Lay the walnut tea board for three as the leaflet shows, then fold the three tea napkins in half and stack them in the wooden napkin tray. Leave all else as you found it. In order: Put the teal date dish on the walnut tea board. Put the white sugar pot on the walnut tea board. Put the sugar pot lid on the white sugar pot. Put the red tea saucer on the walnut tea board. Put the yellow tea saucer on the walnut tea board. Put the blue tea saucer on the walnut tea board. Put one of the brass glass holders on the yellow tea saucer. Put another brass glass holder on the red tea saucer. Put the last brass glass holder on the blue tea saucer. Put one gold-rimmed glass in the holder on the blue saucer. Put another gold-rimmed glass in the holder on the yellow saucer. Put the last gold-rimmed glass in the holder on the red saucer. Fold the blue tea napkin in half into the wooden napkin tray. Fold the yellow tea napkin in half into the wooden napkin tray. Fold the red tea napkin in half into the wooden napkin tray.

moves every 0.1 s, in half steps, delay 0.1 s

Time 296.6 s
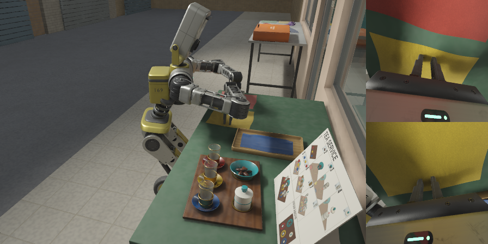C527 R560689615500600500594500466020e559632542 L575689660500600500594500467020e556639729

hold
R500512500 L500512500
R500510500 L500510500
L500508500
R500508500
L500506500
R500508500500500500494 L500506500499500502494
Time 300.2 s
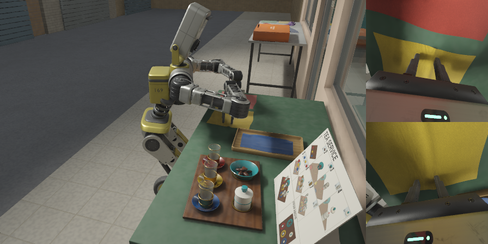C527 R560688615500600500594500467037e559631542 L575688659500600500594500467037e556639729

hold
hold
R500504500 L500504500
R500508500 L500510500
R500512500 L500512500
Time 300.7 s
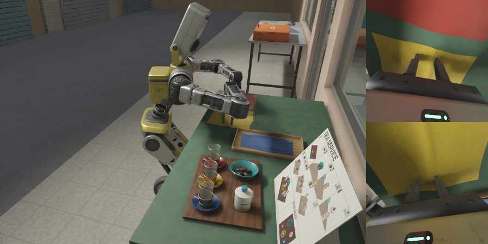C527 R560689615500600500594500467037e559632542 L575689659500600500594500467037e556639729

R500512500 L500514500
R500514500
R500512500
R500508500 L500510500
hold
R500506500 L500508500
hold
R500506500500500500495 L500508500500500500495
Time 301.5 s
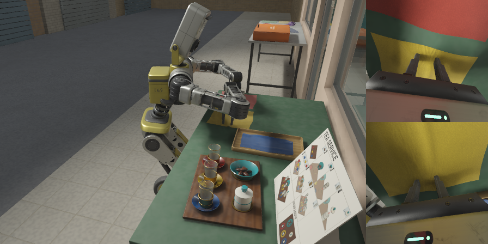C527 R560689615500600500594500467037e559632542 L575689659500600500594500467037e556640728

hold
hold
hold
R503506499500500500496 L502508501500500500495
hold
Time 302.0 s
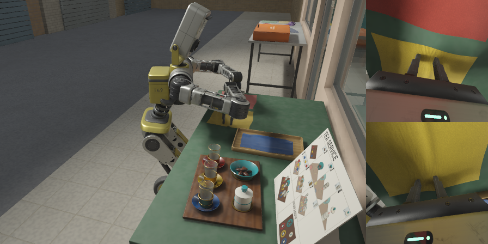C527 R560689615500600500594500467029e559632542 L575689659500600500594500467028e556640728

R500500500 L500500500
hold
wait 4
R500504500 L502504501
L502508501
R502506501 L500510500
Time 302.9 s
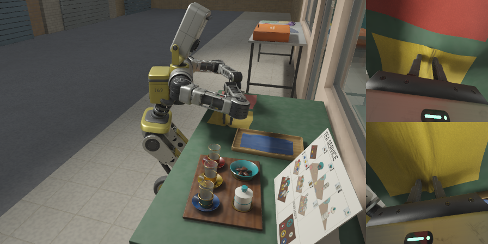C527 R560689615500600500594500467028e559632542 L575689659500600500594500467028e556639728

L500508500
hold
R500506500500500500493 L500506500500500500494
R500504500
hold
hold
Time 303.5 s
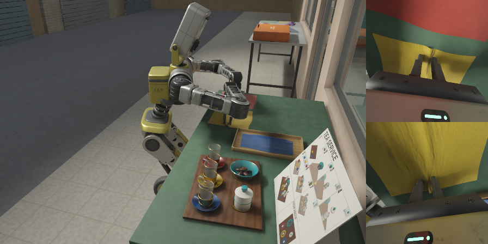C527 R560689615500600500594500467022e559632543 L575689659500600500594500467022e556640728

R503504499500500500495 L502506501500500500495
hold
R501506498500500500495 L502504501500500500494
L502506501
R500506500500500500495 L502506501500500500496
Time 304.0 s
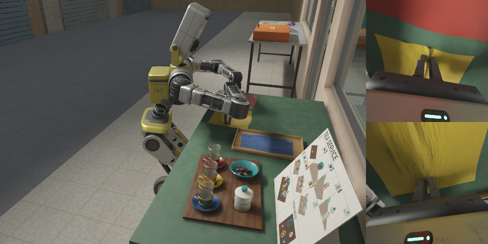C527 R560689615500600500594500467013e559632542 L575689659500600500594500467012e556640729

R500504500
R500504500499500502495 L500506500500500500495
R500506500
R500506500500500500500 L500506500
R500504500
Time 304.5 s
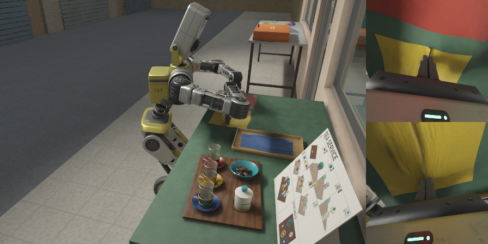C527 R560689615500600500594500466002e559633543 L575689659501600500594499467002e556640729

hold
R500506500
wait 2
R500496500 L500494500
R500484500500498500500 L500482500501498503500
R500466500 L500466500
R500454500 L501454498498500499500
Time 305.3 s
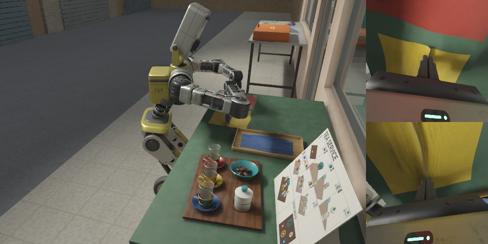C527 R560687615500600500594500467002e559632542 L575687659499600500595501468002e556639728

R503446499498500496500 L503446499499500495500
R503440499496500491500 L503442499498500492500
R504438500495500485500 L504440498495500488500
R505440499495500485500 L506438497495500485500
R508440498493500484500 L506438497494500483500
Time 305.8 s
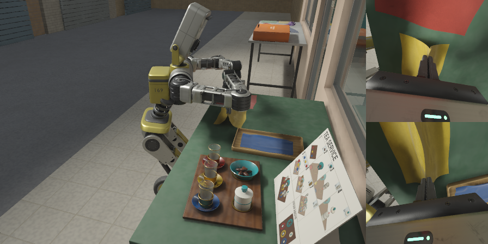C527 R561671615508600497594491467002e560623544 L576671659507600497594492468002e557632729

R508440498494500483500e501448514 L509440496494500483500
R512442500495502485500e497440510 L516442496494504483500
R513446501495506488500e492434509 L525446496494508483500
R517454503497514489500e495450513 L537456496495512485500
R517464507498518492500e495456516 L546464497495518488500
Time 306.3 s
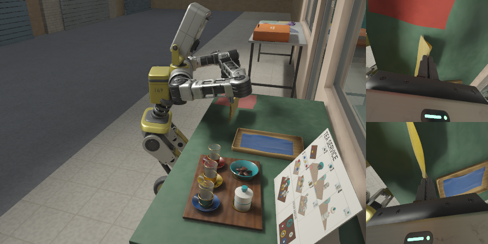C527 R564655614522597492591477465002e559608547 L581655658523597491590475465002e557625730

R518474508499522495500e493454517 L551474496497522489500
R520480509500522496500e495466520 L552480494497522489500
R522486510500522496500e500482519 L554486490496522491500
R524492510501522498500 L557492490496522491500
R526496511501524498500 L557496490496522491500
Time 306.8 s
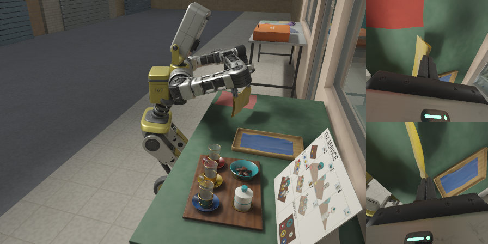C527 R569649617524596486581473447002e558598552 L595649656529594483579466448002e557623729

R528496512501524498500 L558496488496522491500
R530496513501522498500 L559496486497524494500
R532496512501522498500 L559496486497524494500
R532498512502524497500 L559498486497522494500
R533498515502524497500 L560498485497522494500
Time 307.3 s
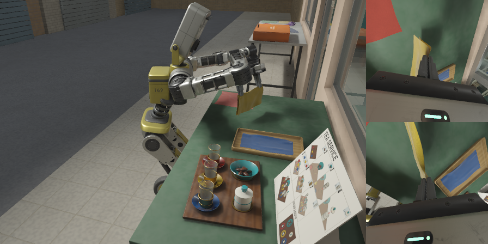C527 R577648620521596482566472431002e560598557 L611648653530591473563460434002e560625725

R536498514501522498500 L559498483497522494500
R536498514503522499500 L559498483497522494500
R536498514502522497500 L557498482497522494500
R539500513502522497500 L558498481499522495500
R540500514501522498500 L558498481498522496500
